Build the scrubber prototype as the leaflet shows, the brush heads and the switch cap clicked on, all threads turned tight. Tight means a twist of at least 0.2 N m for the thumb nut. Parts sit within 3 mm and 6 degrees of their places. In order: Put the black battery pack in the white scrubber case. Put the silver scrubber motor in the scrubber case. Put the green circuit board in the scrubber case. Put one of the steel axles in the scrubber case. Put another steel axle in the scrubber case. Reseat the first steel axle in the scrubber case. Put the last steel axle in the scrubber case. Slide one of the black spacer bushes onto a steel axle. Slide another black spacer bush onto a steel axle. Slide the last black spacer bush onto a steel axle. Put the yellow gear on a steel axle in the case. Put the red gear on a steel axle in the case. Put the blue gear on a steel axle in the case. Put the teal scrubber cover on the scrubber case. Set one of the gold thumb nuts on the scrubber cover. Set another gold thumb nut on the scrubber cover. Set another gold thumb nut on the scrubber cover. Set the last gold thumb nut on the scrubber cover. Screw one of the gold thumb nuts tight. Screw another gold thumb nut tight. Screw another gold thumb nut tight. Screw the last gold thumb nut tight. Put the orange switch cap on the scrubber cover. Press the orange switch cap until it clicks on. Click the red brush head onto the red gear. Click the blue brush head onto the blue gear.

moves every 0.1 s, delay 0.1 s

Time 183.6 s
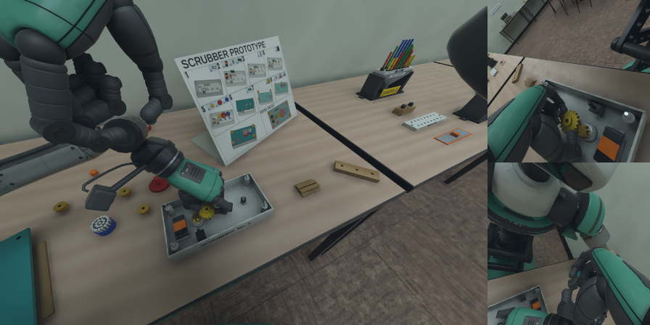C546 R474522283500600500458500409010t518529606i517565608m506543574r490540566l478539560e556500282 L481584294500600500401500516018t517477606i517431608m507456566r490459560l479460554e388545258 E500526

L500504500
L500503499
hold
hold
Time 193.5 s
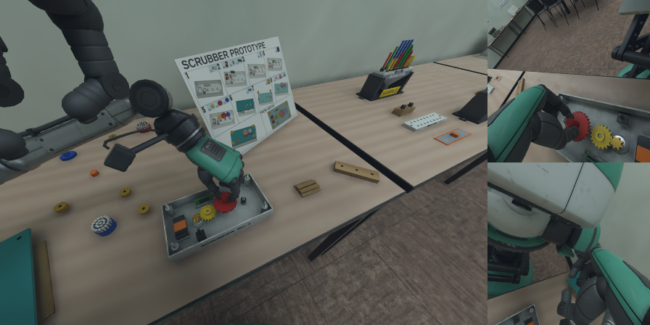C546 R474512268500600500458500409010t518529606i517565608m506543574r490540566l478539560e558495280 L491574298500600500405500530003t515466625i516440625m506455563r490459557l478459551e398544269 E500526

L500500500
hold
hold
L500502500500497500500
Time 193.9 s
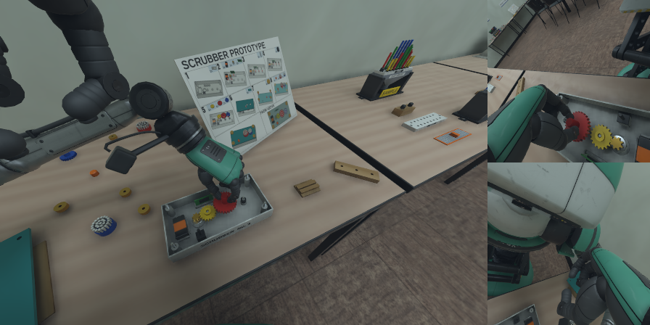C546 R474512268500600500458500409010t518529606i517565608m506543574r490540566l478539560e558495280 L491575298500600500404500530003t516466624i516440625m506455563r490458556l478459551e398544269 E500526

L501504500500494500500
L501504500500495500500
L500502500
L500502500
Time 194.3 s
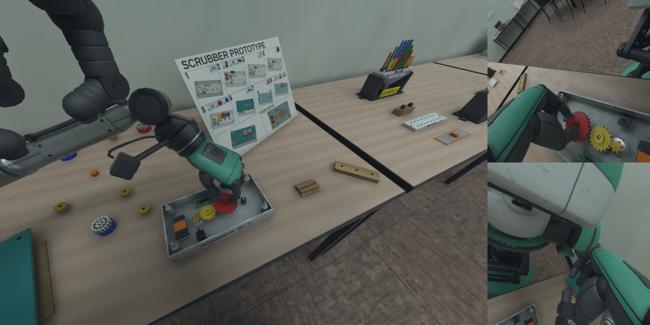C546 R474512268500600500458500409010t518529606i517565608m506543574r490540566l478539560e558495280 L491576299500600500403500524003t516466624i516440625m506455563r490458556l478459551e397544268 E500526

L500502500
L500504499
L500505499
L500504500
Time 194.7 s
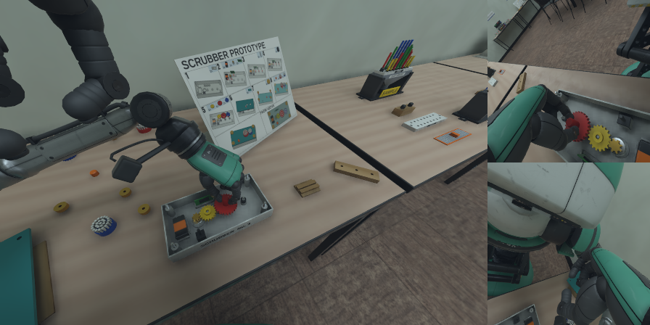C546 R474512268500600500458500409010t518529606i517565608m506543574r490540566l478539560e558495280 L491578298500600500403500524003t516466624i516440625m506455563r490458556l478459551e397545268 E500526

L500502500
L500501500
hold
hold
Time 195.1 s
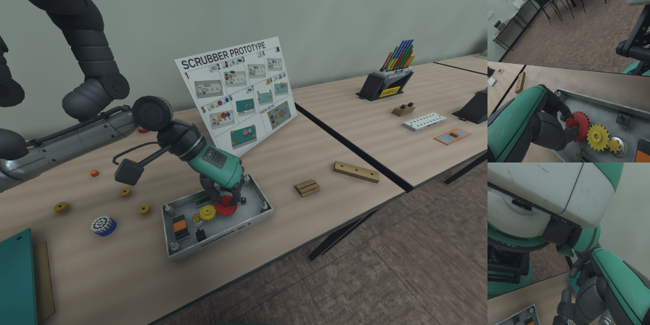C546 R474512268500600500458500409010t518529606i517565608m506543574r490540566l478539560e558495280 L491579299500600500403500524003t516466624i516440625m506455563r490458556l478459551e397545268 E500526

hold
Lt501496499i500504499
Lt500501500i500501500
Li500499500
